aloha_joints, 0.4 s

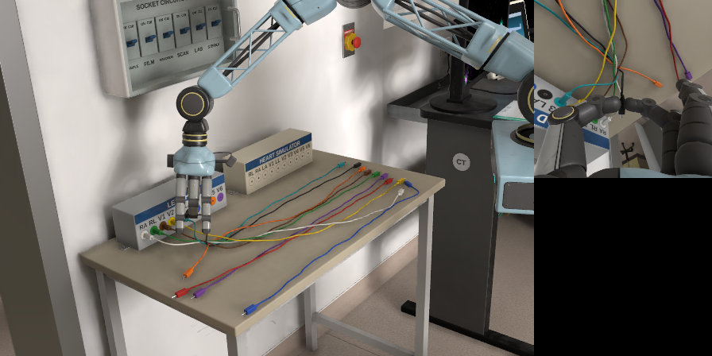R joints 11 57 26 78 -13 45 -99, 869 126 97, 4 22 -98, -37 91 19, 4, tips 0 -16 158, 30 96 176, 0 12 159, -30 98 175. Torso joints 569. Base. Camera 260 1490 799, 27 -88 -38, -96 -27 -6
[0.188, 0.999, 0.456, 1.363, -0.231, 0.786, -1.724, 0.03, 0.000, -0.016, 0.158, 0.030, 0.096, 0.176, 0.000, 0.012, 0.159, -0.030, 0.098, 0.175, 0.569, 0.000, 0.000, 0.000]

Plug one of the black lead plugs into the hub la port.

[0.261, 0.987, 0.371, 1.436, -0.092, 0.638, -1.432, 0.00, 0.000, -0.003, 0.150, 0.030, 0.096, 0.176, 0.000, -0.008, 0.146, -0.030, 0.099, 0.175, 0.569, 0.000, 0.000, 0.000]
